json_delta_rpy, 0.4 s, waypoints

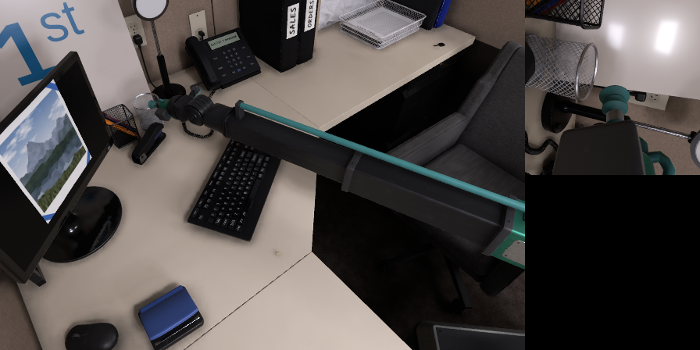R 1204 -514 894, 88 -39 -26, 35 18 92, 40. Camera 781 334 1563, 7 -67 -74, -99 -10 0

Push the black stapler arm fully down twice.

{"arm": {"position": {"x": -0.1, "y": 0.9, "z": -43.5}, "rotation": {"roll": 0.4, "pitch": 0.0, "yaw": 0.1}}}
